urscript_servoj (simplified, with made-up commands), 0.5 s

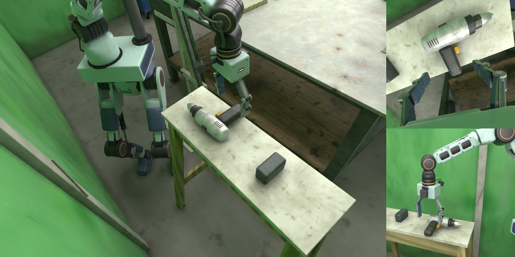R joints -49 41 22 77 -15 63 -54, 296 530 974, 0 4 -100, -80 -60 -3, 112. Torso joints 342. Camera 837 547 1541, -60 -18 -78, -11 98 -14
servoj([-0.8606, 0.7091, 0.3834, 1.3412, -0.2625, 1.1058, -0.9504])
rq_move(48)
set_torso([0.342])

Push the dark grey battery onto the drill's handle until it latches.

servoj([-0.8644, 0.7110, 0.2798, 1.2417, -0.1786, 1.0451, -0.5618])
